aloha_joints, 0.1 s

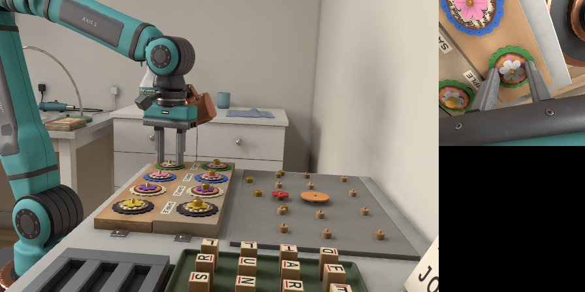R joints 1 -21 132 0 69 -91, 421 -9 37, 0 0 -100, -100 1 0, 37. Camera 847 -838 264, -34 92 -21, 93 36 3
[0.026, -0.366, 2.296, 0.002, 1.212, -1.592, 0.34]

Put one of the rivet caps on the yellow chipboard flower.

[0.039, -0.355, 2.241, 0.002, 1.255, -1.605, 0.34]
